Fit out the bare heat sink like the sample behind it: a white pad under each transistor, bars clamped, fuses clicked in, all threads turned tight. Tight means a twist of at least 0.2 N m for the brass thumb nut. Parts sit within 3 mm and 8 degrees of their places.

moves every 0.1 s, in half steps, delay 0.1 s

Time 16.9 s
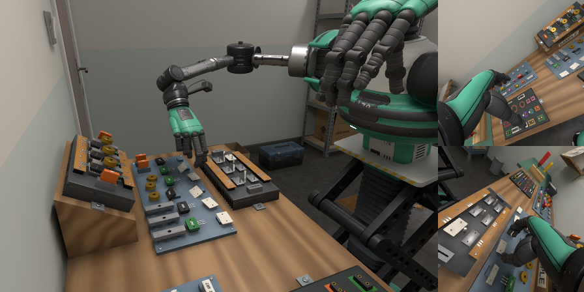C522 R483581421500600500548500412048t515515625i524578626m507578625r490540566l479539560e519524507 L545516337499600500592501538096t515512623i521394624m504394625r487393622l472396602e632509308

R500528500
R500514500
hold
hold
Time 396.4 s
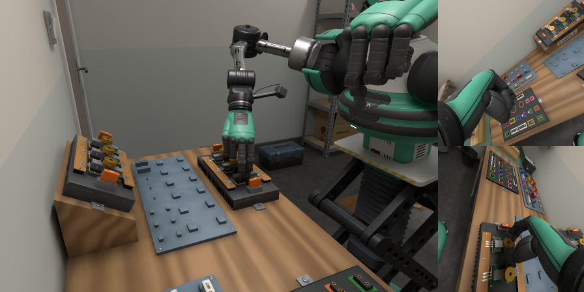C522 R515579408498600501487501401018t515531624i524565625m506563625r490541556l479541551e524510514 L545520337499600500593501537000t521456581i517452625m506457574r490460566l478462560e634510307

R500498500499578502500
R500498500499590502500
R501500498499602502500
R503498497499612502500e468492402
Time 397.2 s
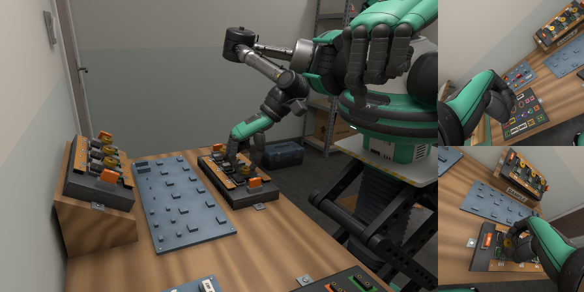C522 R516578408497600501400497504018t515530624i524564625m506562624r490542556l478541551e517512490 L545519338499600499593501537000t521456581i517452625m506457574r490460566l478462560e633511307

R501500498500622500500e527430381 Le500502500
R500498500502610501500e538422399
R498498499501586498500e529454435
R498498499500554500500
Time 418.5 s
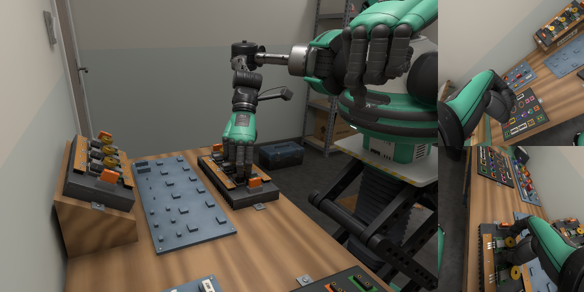C522 R516580409499600502479502402036t515522624i524572625m506572626r490540566l479539559e524523516 L545520337499600500593501537000t521456581i517452625m506457574r490460566l478462560e634511307

R495498496497440500500t500505499i500498500m500497499
R498500499498424499500t500499500i500499500m500501500
R498500499498410499500e481516460
R501500498498400499500
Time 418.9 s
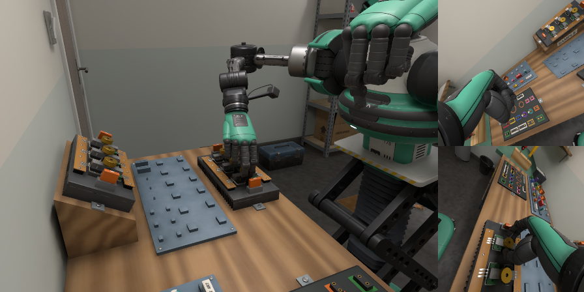C522 R515580408499600501519501402030t515525624i524570625m506570625r490540566l479539560e523525514 L545520338499600500593501537000t521456581i517452625m506457574r490460566l478462560e634511307

R500498500500404500500i500501500
R499500502503422503500
R497500503503448503500t500503500i500496500m500496500e486498457
Rt500509500i500490500m500490500
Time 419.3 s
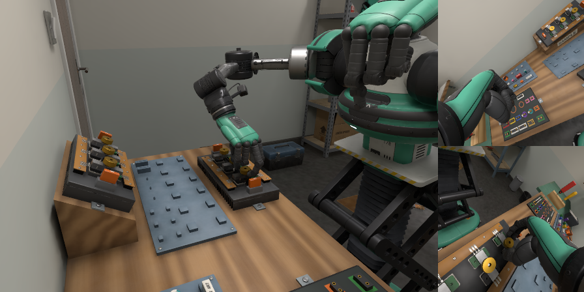C522 R515580408499600501578502437033t515523624i524571625m506571625r490540566l479539560e517528500 L545520337499600500593501537000t521456581i517452625m506457574r490460566l478462560e634511307

R500500503502494501500t500510500i500489500m500489500
Rt500510500i500495500m500493500
Rt500501500i499498499m500498499
R497502503t501514495i498492497m500493496r500501498l500500498
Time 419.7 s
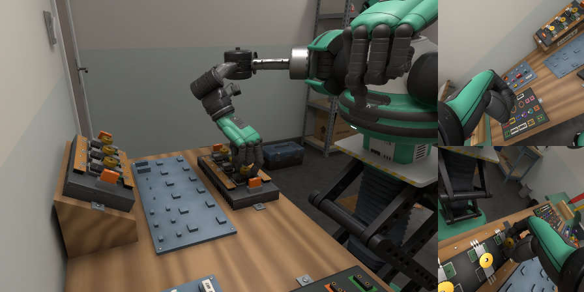C522 R516580408498600502581502442019t515530624i524564626m506565626r490540566l479539560e517528499 L545520337499600500593501537000t521456581i517452625m506457574r490460566l478462560e634511307

Rt503525489i498486495m499487493r500500497l501500497
Rt503528487i498484494m499484492
R499500502500516500500t503529487i497481493m499482492r500500497l501501497
R500500503500546500500t503528488r500500497
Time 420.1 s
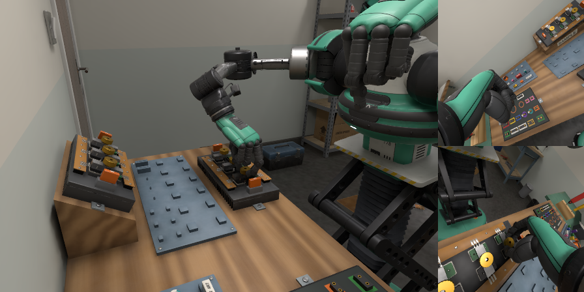C522 R515580408498600502581502441016t515533623i524564625m506564625r490540563l479539557e517528499 L545520337499600500593501537000t521456581i517452625m506457574r490460566l478462560e634511307

R500500503500570503500i497482494m500483493l500500498
R500500503500580503500t506529488i497483494r500500497l500500498
R499500502499582502500e521478552
R499500502500582500500t513529488i496486495m498480491r500501497l500501498
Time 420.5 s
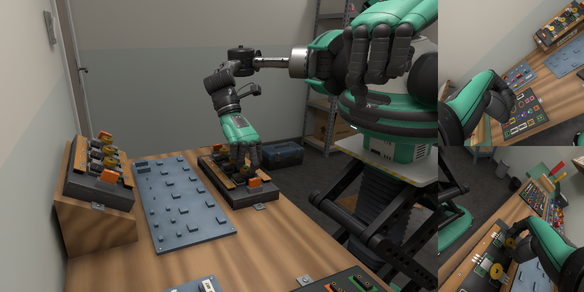C522 R516580409498600503544503410015t507533623i525560625m507566626r491540559l479540554e520527508 L545520338499600500593501537000t521456581i517452625m506457574r490460566l478462560e634511307

R496500502500582500500
R494500500499582502500t516529488m499479491l500501498
R493498499499568502500t515529487i497490496m500478490r499501499
R487498500499540502500t505525488i498493497m500476489l500501499
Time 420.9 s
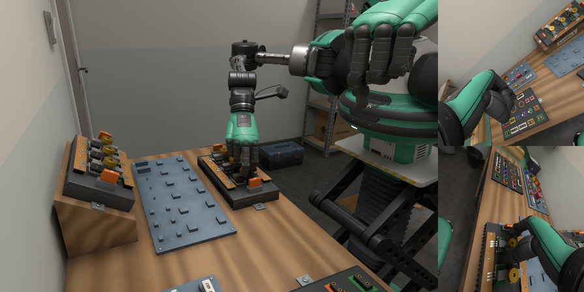C522 R518580408500600503490503401006t521540621i523554623m506567626r491541557l479541552e523523515 L546520337498600500593502537000t521456581i517452625m506457574r490460566l478462560e634511307

Rt496518491i498490496m500478491r499501499
Rt495511495r500501499
Ri499488495r500502499
R488500511500502503500t494508496i499490496m497483493r500501500
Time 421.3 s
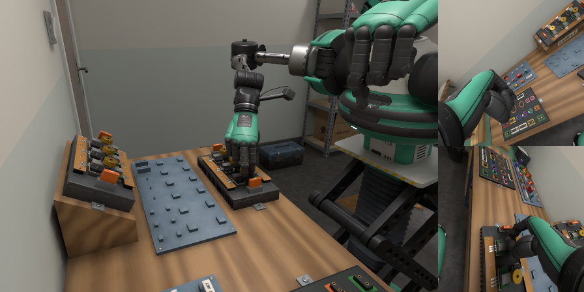C522 R517580407500600502480502402000t525551617i522556624m509563625r490542556l478542551e523522515 L546520337499600500593501537000t521456581i517452625m506457574r490460566l478462560e634511307

Rt492495502i500499499m497491496r500499504l500500502
Rt490478507i501510501m499503499r500497508l501497504
Rt489471507i501514501m499508499r500499505l501498507
Rt488468508i500512501m499509500r500500503
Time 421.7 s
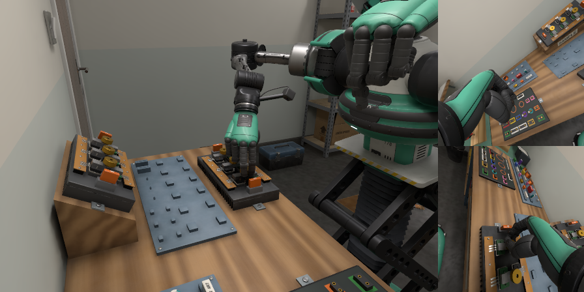C522 R517580407499600502480502402000t526549617i524562625m508566625r490540561l479540554e523522516 L546520337499600500593501537000t521456581i517452625m506457574r490460566l478462560e634511307

Rt485467506m498507500r500500502l500500504
Rt491483501m499502500r500500502
Rt499498500r500500502
Rt502505500m500499500r500500502
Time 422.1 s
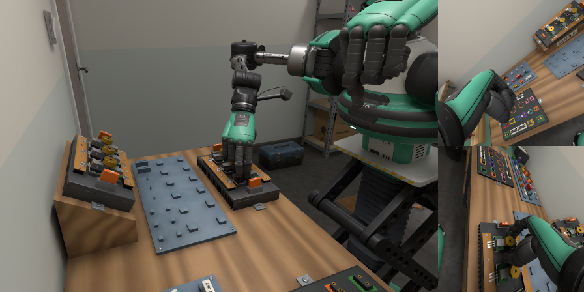C522 R515580409499600502479502402042t512515624i524572626m506573625r490541564l479539559e524522517 L545520338499600500593501537000t521456581i517452625m506457574r490460566l478462560e633511307

Rt503506500
hold
hold
R498498499497480500500t500502500i500499500m500499500
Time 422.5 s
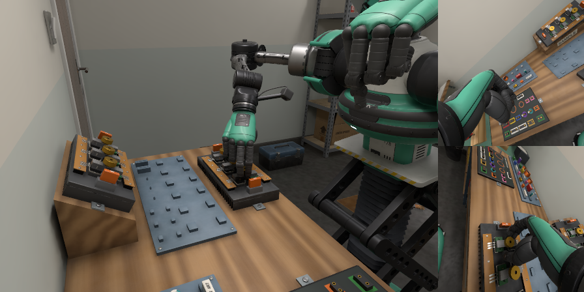C522 R516580409499600503479502402036t515521624i524572626m506572625r490541566l479539559e524522516 L545520338499600500593501537000t521456581i517452625m506457574r490460566l478462560e634511307

R497498495494456500500t501505499i500497499m500498499
R495498496497434500500t500501500i500499500m500499500
R498500499498420499500e486510473
R500500500500408500500
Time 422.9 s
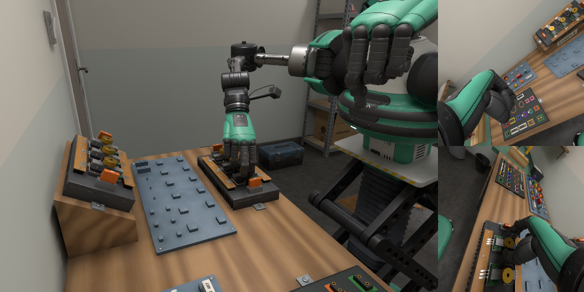C522 R515580408499600501514501401032t515523624i524570625m506571625r490541566l479539559e523524515 L545520338499600500593501537000t521456581i517452625m506457574r490460566l478462560e634511307

R501500498500400500500
R500500500500406500500
R497500500502426501500t500501500i500499500e481506442
R497500503503454503500t500506500i500493500m500494500
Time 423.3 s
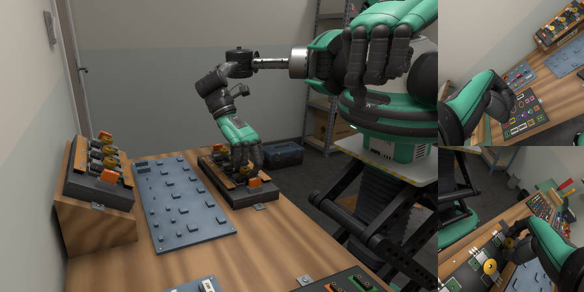C522 R515580408499600500572501431033t515522624i524571626m506571625r490541566l479539559e519527504 L545520337499600500593501537000t521456581i517452625m506457574r490460566l478462560e634511307

Rt500512500i500488500m500489500
Rt500512500i500489500m500488500
Rt500502499i500497499m500500499
Rt501504498i499498498m500500498r500500498l500500499
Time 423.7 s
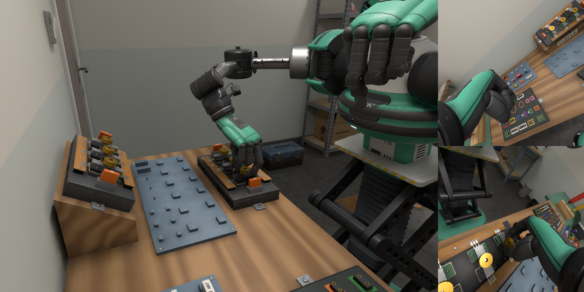C522 R516580408498600502581502442019t515530625i525564627m506564627r490541566l479539559e517527499 L545520337499600500593501537000t521456581i517452625m506457574r490460566l478462560e634511307

Rt501506497r500500497l500500498
R499500502502520501500t501512497i499490498m500491498l500500497
R500500503502550501500t501512498i499488498m500490498r500500498
R500500503499572502500t502512497m500490497r500500498
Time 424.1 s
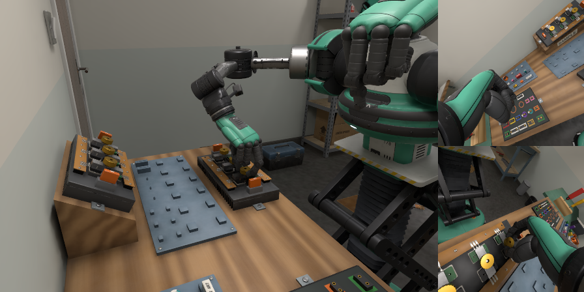C522 R515580408498600503575503434018t514532624i525564626m506565625r490541563l478539557e517527500 L545520337499600500593501537000t521456581i517452625m506457574r490460566l478462560e634511307

R499500504499580502500t504514496m499489496l501501499e522482561
R499500504500582500500t507516495i497491497r500501498l501501499
R499500502500582500500t509517495i497491497m499487495l500501499
R499500502499582502500
